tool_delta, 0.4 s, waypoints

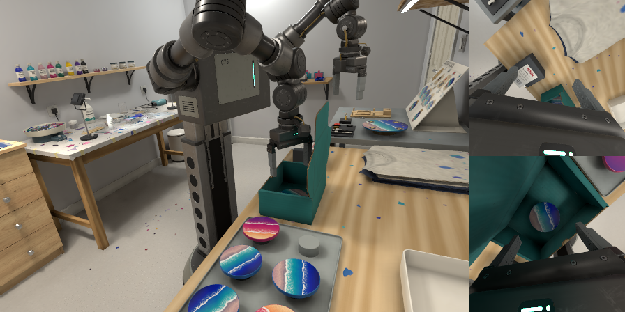R 138 338 729, 0 100 0, -90 0 -44, 110. L 379 179 958, 0 100 0, 31 0 -95, 110. Base. Camera 449, -3 37 93, 100 8 0

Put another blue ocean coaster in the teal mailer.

R523569459499499532500 L500500500 B500500500
